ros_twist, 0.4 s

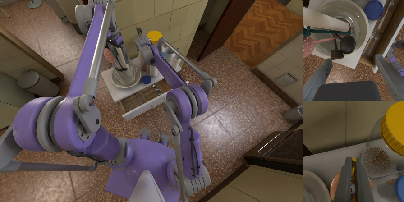R 621 249 348, 62 25 -74, 41 -91 3, 5. L 404 306 460, 1 0 -100, -31 -95 0, 80. Camera 14 15 931, 36 10 -93, 27 -96 0

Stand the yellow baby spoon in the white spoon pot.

right_twist: {linear: {x: -0.006, y: -0.005, z: 0.081}, angular: {x: 0.03, y: -0.06, z: -0.02}}
right_gripper: {position: 0.000}
left_twist: {linear: {x: 0.000, y: 0.000, z: 0.000}, angular: {x: 0.00, y: 0.00, z: 0.00}}
left_gripper: {position: 0.080}
